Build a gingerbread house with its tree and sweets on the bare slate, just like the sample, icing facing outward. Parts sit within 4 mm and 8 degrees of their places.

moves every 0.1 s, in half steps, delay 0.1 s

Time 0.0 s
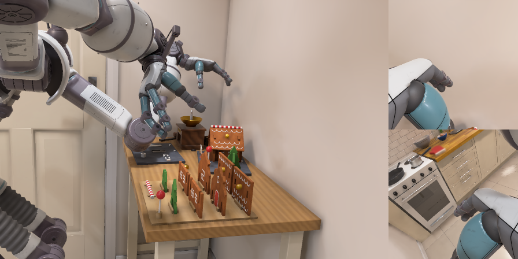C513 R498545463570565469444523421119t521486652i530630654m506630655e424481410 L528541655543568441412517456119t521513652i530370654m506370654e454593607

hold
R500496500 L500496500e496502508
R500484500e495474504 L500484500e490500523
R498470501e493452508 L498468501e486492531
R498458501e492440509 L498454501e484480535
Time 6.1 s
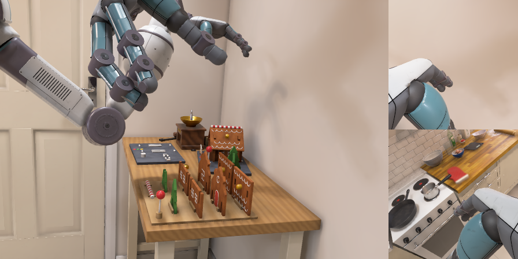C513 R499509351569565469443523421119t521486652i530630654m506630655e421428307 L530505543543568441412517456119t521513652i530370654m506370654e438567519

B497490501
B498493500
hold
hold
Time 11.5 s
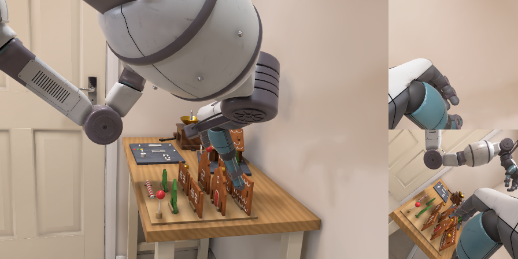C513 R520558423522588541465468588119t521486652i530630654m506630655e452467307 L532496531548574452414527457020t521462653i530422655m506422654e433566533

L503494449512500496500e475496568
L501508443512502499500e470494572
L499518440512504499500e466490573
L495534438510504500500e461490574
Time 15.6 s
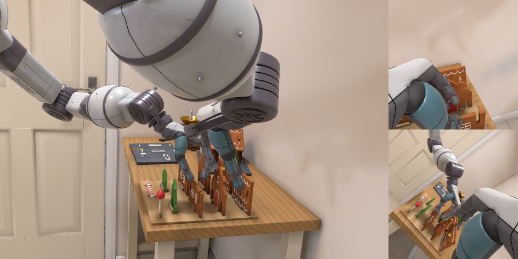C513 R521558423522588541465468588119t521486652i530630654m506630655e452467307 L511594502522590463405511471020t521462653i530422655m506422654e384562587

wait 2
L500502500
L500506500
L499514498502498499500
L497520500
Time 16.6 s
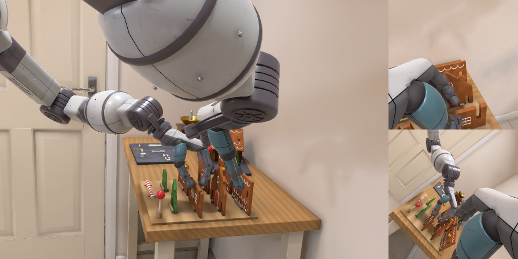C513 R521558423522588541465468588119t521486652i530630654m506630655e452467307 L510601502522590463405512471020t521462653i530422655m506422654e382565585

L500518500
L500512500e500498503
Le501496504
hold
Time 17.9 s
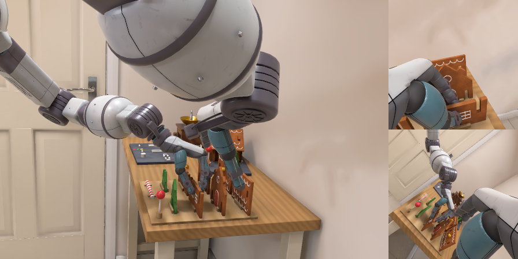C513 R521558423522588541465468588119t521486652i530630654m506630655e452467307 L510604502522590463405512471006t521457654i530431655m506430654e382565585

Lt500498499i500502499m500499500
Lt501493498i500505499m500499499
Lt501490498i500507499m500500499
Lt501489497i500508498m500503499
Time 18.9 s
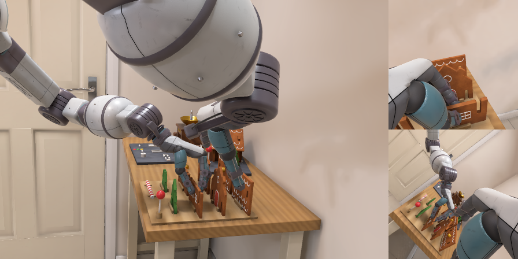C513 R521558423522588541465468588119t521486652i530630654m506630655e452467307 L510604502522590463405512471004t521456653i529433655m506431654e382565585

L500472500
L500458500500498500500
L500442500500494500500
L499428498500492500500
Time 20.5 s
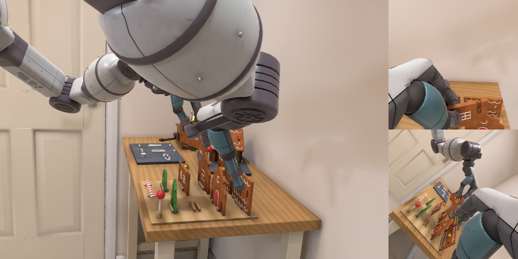C513 R521558423522588541465468588119t521486652i530630654m506630655e452467307 L503563526537590477429511430004t521456653i529433655m506431654e382554594

L467532607500468500500e434488529
L467530607501468502500e435484528
L468534604501468502500e440484524
L469530606500468500500e443482522
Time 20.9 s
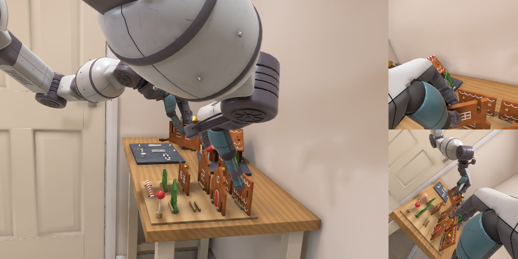C513 R520558423522588541465468588119t521486652i530630654m506630655e452467307 L497569547541590484445511417004t521456653i529433655m506431654e368551600

L469534606500468500500e446484519
L469532606501468502500e452482517
L469532606501468502500e456480515
L469532606501468502500e460482514
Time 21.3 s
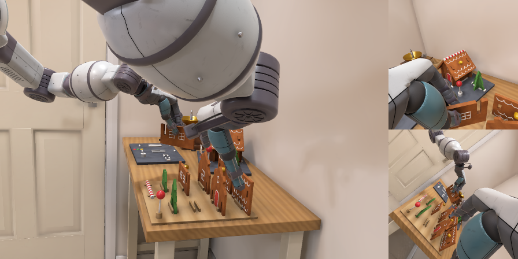C513 R521558423523588541465468588119t521486652i530630654m506630655e452467307 L490576570543590494466510406004t521456653i529433655m506431654e356546604

L468532604500468500500e465484510
L469532606500468500500e469486509
L469530606501468502500e475486507
L468534604501468502500e478490505
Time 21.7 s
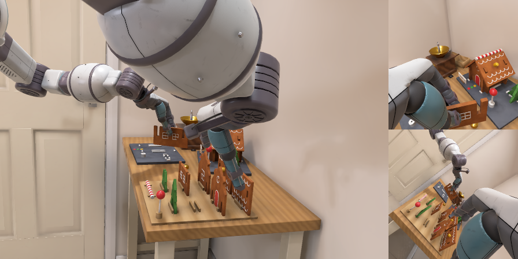C513 R520558423522588541465468588119t521486652i530630654m506630655e452467307 L482584597543590505492509401004t521456653i529433655m506431654e348543606

L470530605500468500500e482490504
L470532605500468500500e487494503
L471530602501468502500e493498501
L471532596501470502500e497502500
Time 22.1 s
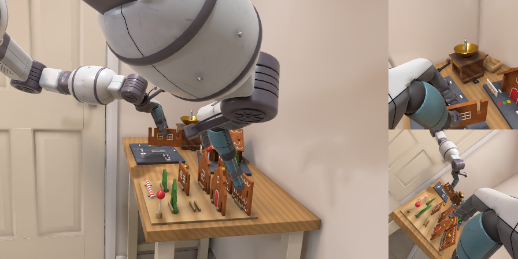C513 R520558423522588541465468588119t521486652i530630654m506630655e452467307 L475591620541590515516509402004t521456653i529433655m506431654e345541607

L477524584501474502500e502502499
L481520566501478502500
L487510546500486500500
L491510527500492500500t501491498i500508497
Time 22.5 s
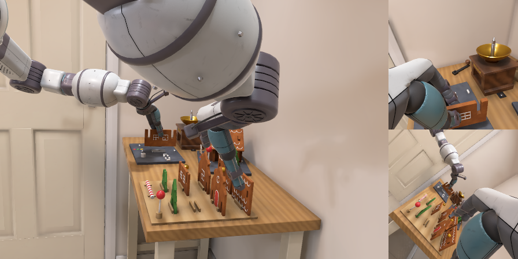C513 R521558423522588541465468588119t521486652i530630654m506630655e452467307 L471595635537590520531509405004t521456653i529433655m506431654e345542607

L496504514
hold
hold
hold
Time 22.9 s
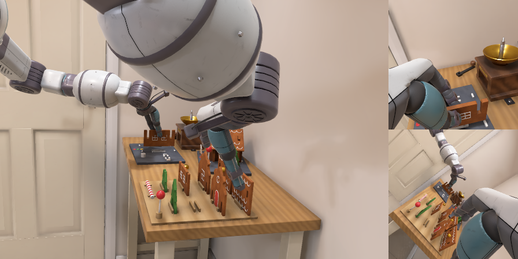C513 R521558423522588541465468588119t521486652i530630654m506630655e452467307 L470596637537590521532509406004t521456654i530433655m506431654e345542607

L502500499500498500500
hold
L500502500
L500506500497498500500
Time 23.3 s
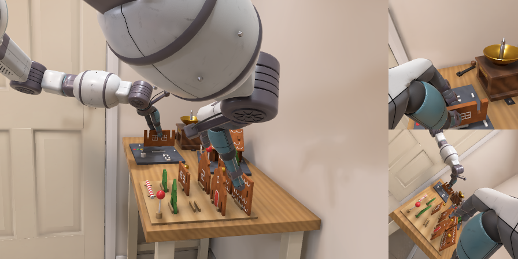C513 R521558423522588541465468588119t521486652i530630654m506630655e452467307 L470596637537590522533509406004t521456654i530433655m506431654e345542606

L498512501494496499500
L498514501492496499500
L498512501
L498508501496498501500
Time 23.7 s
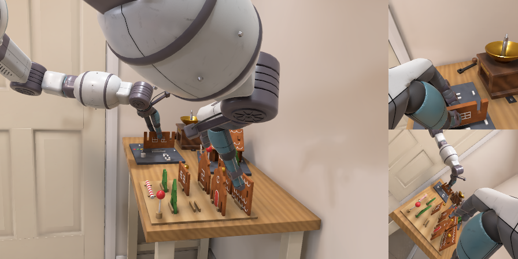C513 R521558423522588541465468588119t521486652i530630654m506630655e452467307 L470599637537591518536504407004t521456654i530433655m506431654e345544606

L500504500
hold
hold
hold
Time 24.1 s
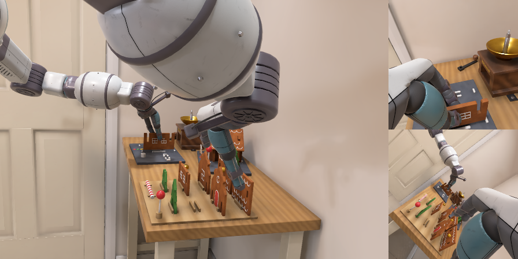C513 R521558423522588541465468588119t521486652i530630654m506630655e452467307 L470599637536591518536504407004t521456654i530433655m506431654e346544606

hold
hold
hold
L500498500
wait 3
L497500500
L497502500
L498504501499500498500
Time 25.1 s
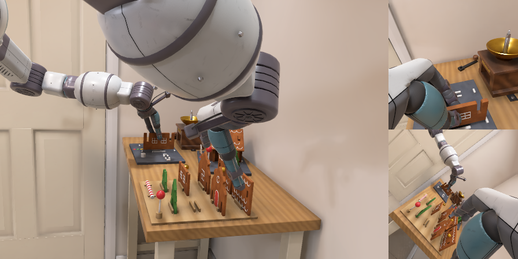C513 R521558423522588541465468588119t521486652i530630654m506630655e452467307 L470599637537591518536504407004t521456654i530433655m506431654e346544606

L498508501
L498510501
L500512500
L500510500
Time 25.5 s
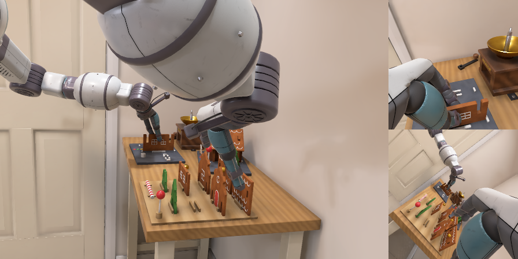C513 R521558423522588541465468588119t521486652i530630654m506630655e452467307 L470601637537591517536503407004t521456654i530433655m506431654e345544605

L500508500
L499506498
hold
hold
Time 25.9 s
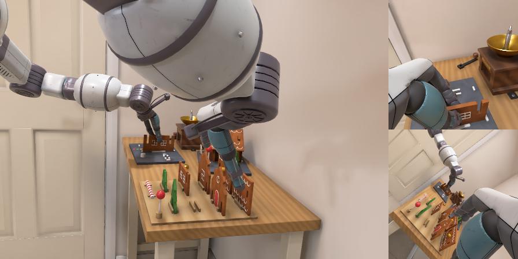C513 R521558423522588541465468588119t521486652i530630654m506630655e452467307 L470602637537591517536503407004t521456654i530434655m506431654e345545605

hold
L500500500
L500502500500500497500
L498504501
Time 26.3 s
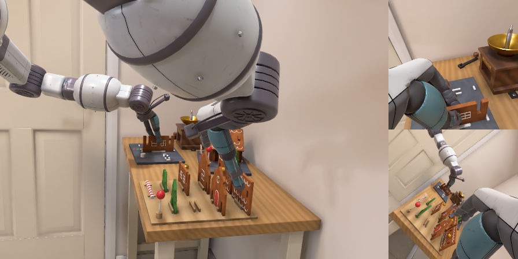C513 R521558423522588541465468588119t521486652i530630654m506630655e452467307 L470602637538591517536503407004t521456654i530434655m506431654e345545605

L497504500499502496500
L497506500
hold
hold
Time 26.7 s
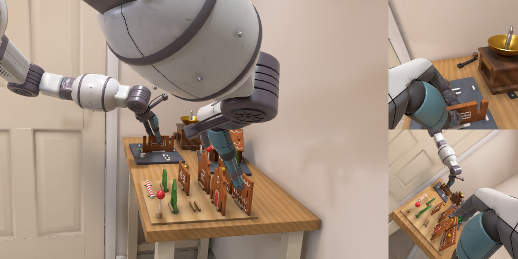C513 R521558423522588541465468588119t521486652i530630654m506630655e452467307 L470602637540590517536502407004t521456654i530433655m506431654e343544605

Lt501495499i500504499m500501499
Lt499500500i500501500m500501500
Lt500501500i500499500m500499500
hold
Lt500501500i500499500m500498500
Li500499500m500498500
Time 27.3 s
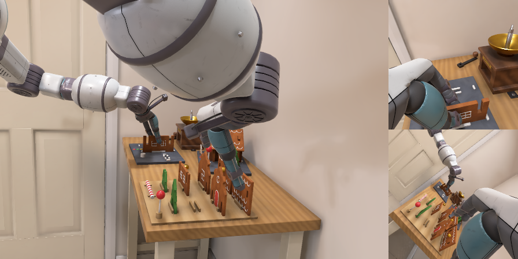C513 R521558423522588541465468588119t521486652i530630654m506630655e452467307 L469603637540590517535502407007t521458654i530432655m506430654e343545605

Lt500505500i500494500m500495500
Lt500506499i500489499m500493500
Lt500504499i500491499
Lt500501499i500495500
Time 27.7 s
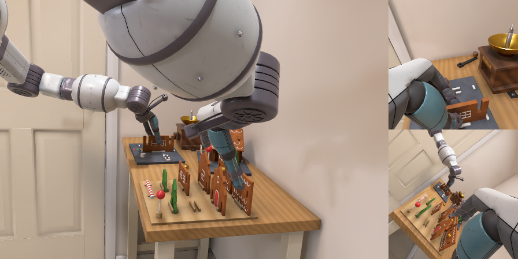C513 R521558423522588541465468588119t521486652i530630654m506630655e452467307 L469603637540590517535502407018t521463653i530425654m506424654e343545605

hold
hold
L500498500
L500492500e501490504
L500480500e501486507
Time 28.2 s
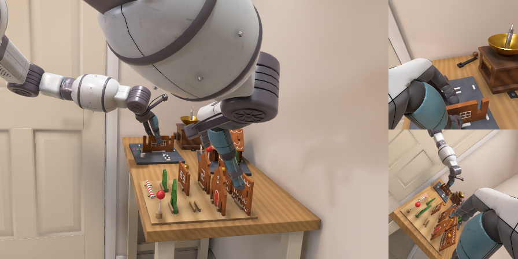C513 R521558423522588541465468588119t521486652i530630654m506630655e452467307 L469602637540590517535502407021t521463653i530422655m506422654e343544606

L500466500500502500500e497482510
L502456496502506503500e499478511
L505442491505512506500
L509442475506520511500
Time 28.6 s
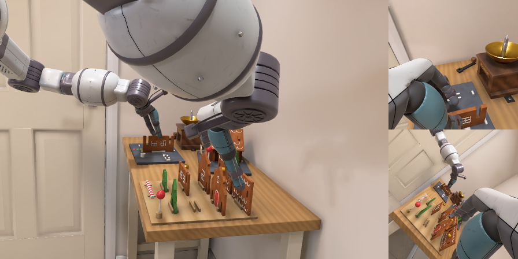C513 R521558423523588541465468588119t521486652i530630654m506630655e452467307 L470593636539591517531504405021t521463653i530422655m506422654e343539608

L515454458510526515500
L522468437512534519500
L530484418513540520500
L534498402516544523500e530510496
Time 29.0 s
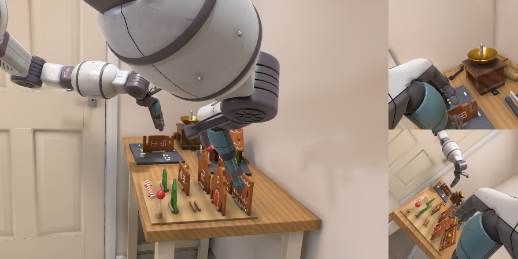C513 R521558423522588541465468588119t521486652i530630654m506630655e452467307 L474586623530594516506515401021t521463653i530422655m506422654e346537609

L537506392517546525500e538516493
L539508391516546523500e541522488
L537510389516546523500e544526485
L537510389516548523500e549526484
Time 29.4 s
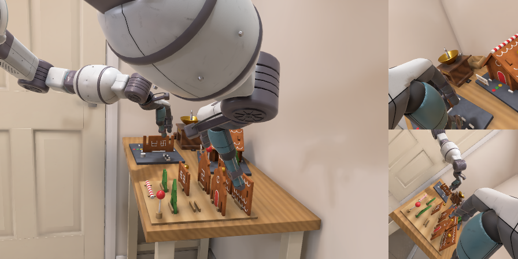C513 R521558423522588541465468588119t521486652i530630654m506630655e453467307 L482587600518596521469526409021t521463653i530422655m506422654e355542606

L539512388516548523500e552526482
L537510389516546523500e558522480
L536510388516546523500e560520479
L536512388517546525500e563520476
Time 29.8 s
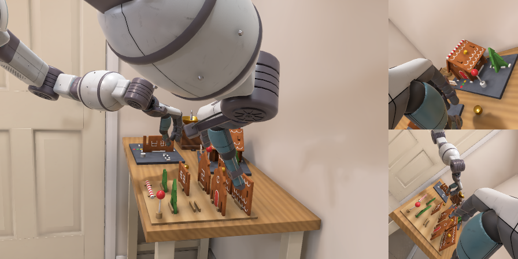C513 R521558423522588541465468588119t521486652i530630654m506630655e452467307 L490590573508595529431527433021t521463653i530422655m506422654e368547602

L536510388517548525500e567520472
L536510390514546524500e566516471
L533512393513544523500e568514470
L531508404513540520500e563510470
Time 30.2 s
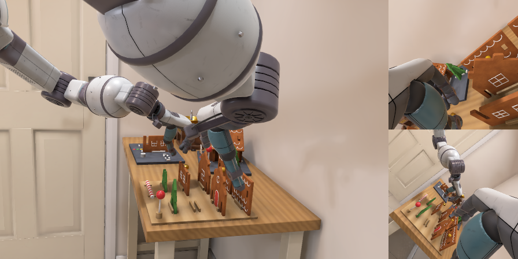C513 R521558423523588541465468588119t521486652i530630654m506630655e452467307 L497591552503592538411520459021t521463653i530422655m506422654e383551595

L524510417511534517500e555508472
L519504440507526512500
L512504460505516509500
L507502479501508504500
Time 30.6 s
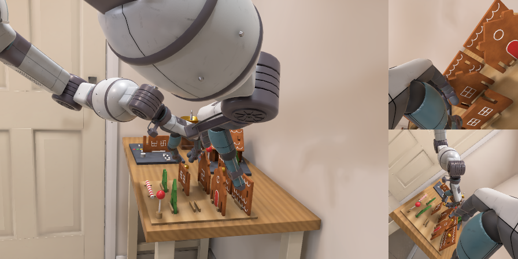C513 R521558423522588541465468588119t521486652i530630654m506630655e453467307 L501593538501589545403512480021t521463653i530422655m506422654e393552590

L502500493498504501500
hold
L498500501500500500500
hold
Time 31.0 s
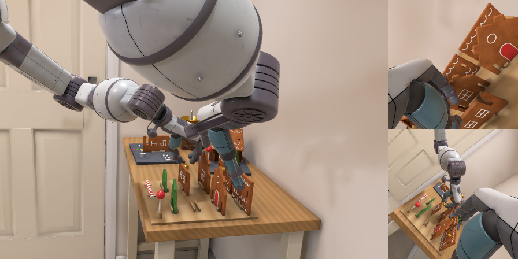C513 R520558423522588541465468588119t521486652i530630654m506630655e452467307 L501593538502590545402511481021t521463653i530422655m506422654e393552590

hold
L500504500
L498508501
L497512500
L496518501
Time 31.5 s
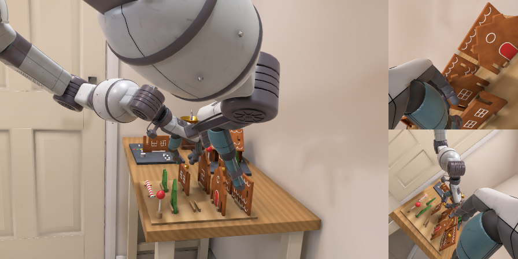C513 R521558423522588541465468588119t521486652i530630654m506630655e452467307 L501594538502590544402511481021t521463653i530422655m506422654e393553590

L497526500498502501500
L498530501
L498528501
L497526500
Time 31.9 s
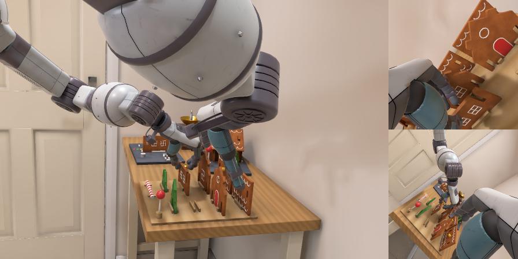C513 R521558423522588541465468588119t521486652i530630654m506630655e452467307 L501600538501590544402510482021t521463653i530422655m506422654e391555590

L500518500
L500510500e501498502
L500504500
hold
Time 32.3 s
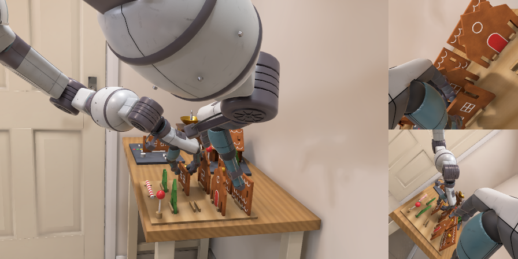C513 R521558423522588541465468588119t521486652i530630654m506630655e452467307 L500603538501590544402510482021t521463653i530422655m506422654e391555590

hold
Lt500498500i500503500m500503500
Lt500496500i500505500m500505500
Li500505500
Lt500497501i500505500m500505500
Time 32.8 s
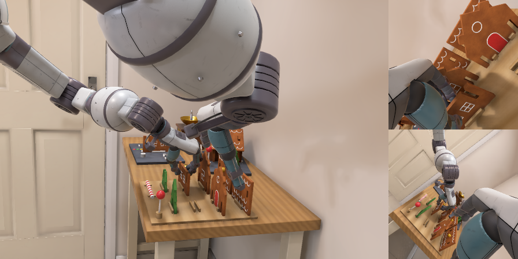C513 R521558423522588541465468588119t521486652i530630654m506630655e452467307 L500603538501590544402511482013t521460653i530426655m506426654e391555590

Lt500497501i500505500m500505500
Lt500497500i500505500m500505500
Lt500494500i500506500m500505500
Lt500499500i500504500m500505500
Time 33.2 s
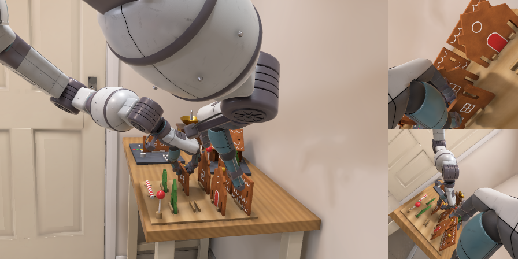C513 R521558423522588541465468588119t521486652i530630654m506630655e452467307 L500603538501590544402511482006t521457654i530431655m506431655e391555590

Lt500497499i500502499m500500499
Lt501493498i500503498m500500499
Lt501488496i500505497m500501498
Lt501490497
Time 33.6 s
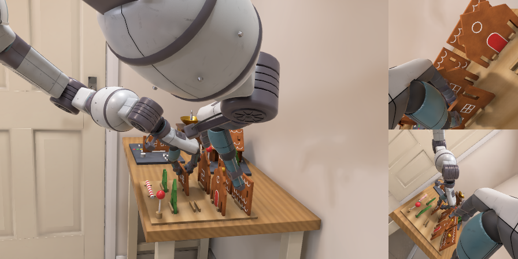C513 R521558423522588541465468588119t521486652i530630654m506630655e452467307 L500603538501590544402510482005t521456653i530432655m506431654e391555590

Lt501490497i499507498m500504499
hold
hold
hold
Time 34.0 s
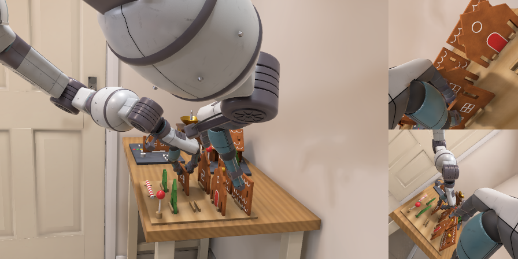C513 R521558423522588541465468588119t521486652i530630654m506630655e452467307 L500603538501590544402510482003t521455653i529432655m505432655e391555590

L500494500
L500488500
L500474500
L500460500500504500500
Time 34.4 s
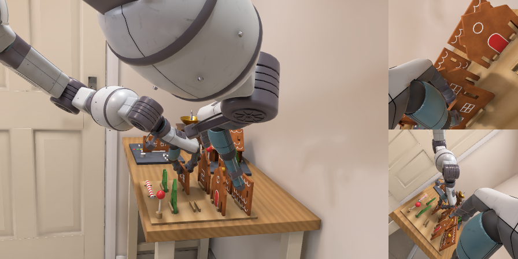C513 R521558423522588541465468588119t521486652i530630654m506630655e452467307 L500601538501590544402511482003t521455653i529432655m505432655e391554590

L500442500500506500500
L498430504500510500500e503466520
L494428515501514502500e490454533
L489434531501520502500e472448542
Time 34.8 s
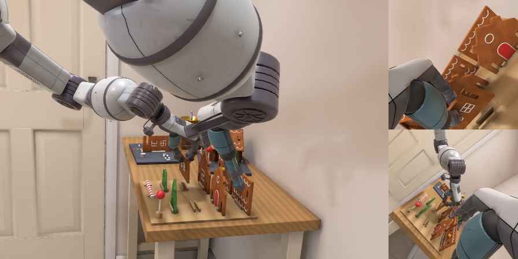C513 R521558423522588541465468588119t521486652i530630654m506630655e452467307 L500588539504590544401511488003t521455653i529432655m505432655e391547595

L482450552500524500500e444444555
L477466571498528501500e419436562
L471480592498532501500e397426563
L467490607498534501500e382416560
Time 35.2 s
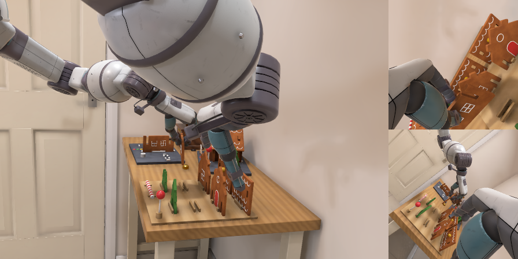C513 R521558423523588541465468588119t521486652i530630654m506630655e452467307 L496578553513589543401510510003t521455653i529432655m505432655e375534607

L464502615498534501500e377416551
L463500618500534500500e384410540
L462504617498536501500
L465500617498536501500
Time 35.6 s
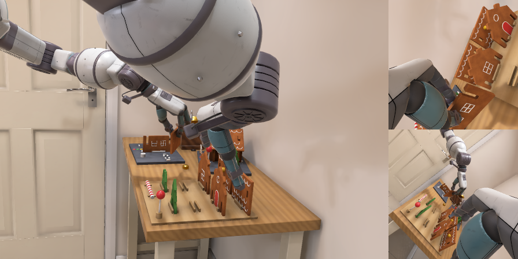C513 R520558423522588541465468588119t521486652i530630654m506630655e452467307 L489578574522589540406509532003t521455653i529432655m505432655e350515616

L467502610498532501500
L470502600498530501500
L473502592500528500500t500491497m501503498
L475502588500524500500
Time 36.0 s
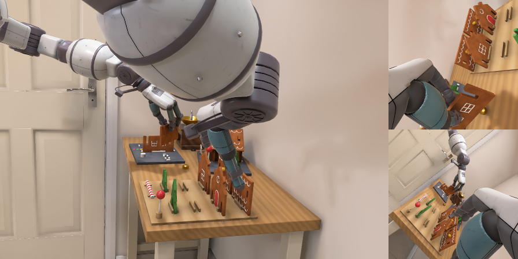C513 R520558423522588541465468588119t521486652i530630654m506630655e452467307 L482578599531590532418508556003t521456653i529432655m505432654e337503617

L477500584501524502500
L476500583500524503500
L475502581500526503500
L474502587501526502500
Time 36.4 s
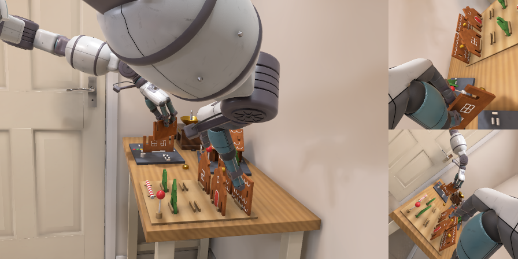C513 R521558423522588541465468588119t521486652i530630654m506630655e452467307 L477578614534590527427507568003t521456653i529432655m506432654e334500617

L471500596500530500500
L469500609500534500500
L468502614501534502500
L470506610500534503500e546526500
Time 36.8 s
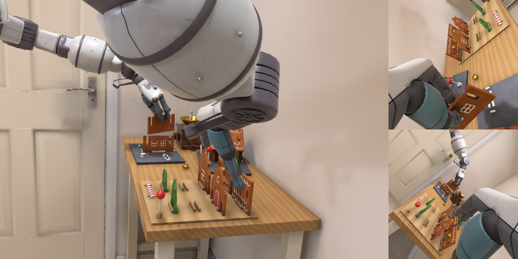C513 R520558423523588541465468588119t521486652i530630654m506630655e452467307 L470578639541590518448507585003t521456653i529432655m506432654e336503617

L473516598501532504500
L478528581502530503500
L483548556502526503500
L490558539502522503500
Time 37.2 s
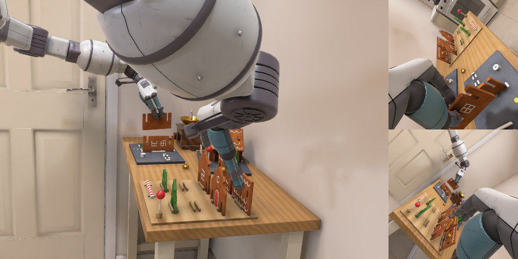C513 R521558423523588541465468588119t521486652i530630654m506630655e452467307 L465584657543590508468507594003t521456653i529432655m506432654e349511617

L495562519502518503500
L498558507502512503500
L500544500502508503500
L502528499
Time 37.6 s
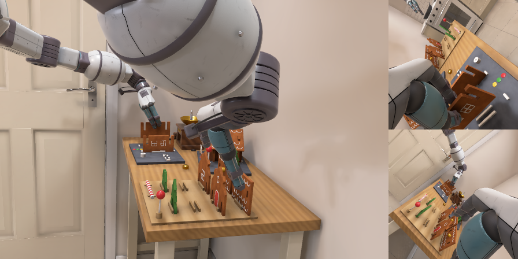C513 R521558424522588541465468588119t521486652i530630654m506630655e452467307 L464595659543590504478506597003t521456653i529432655m506432654e359519615

L502512499501502502500
hold
hold
L499502498
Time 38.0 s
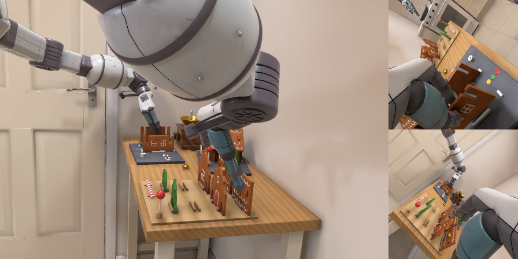C513 R521558423522588541465468588119t521486652i530630654m506630655e452467307 L464597659543590504479506598003t521456653i529432655m506432654e360520614

L499504498
L500508497500498503500
L500508497
L499508496500500503500
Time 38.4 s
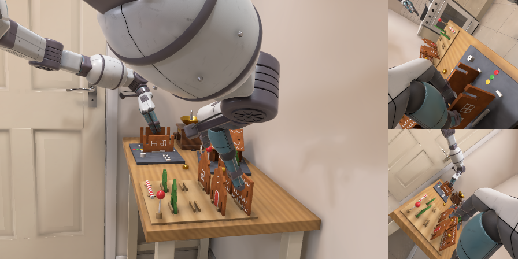C513 R520558423522588541465468588119t521486652i530630654m506630655e452467307 L464598659542591504478506597003t521456653i529432655m506432654e360520614

hold
L500502497498500501500
hold
hold
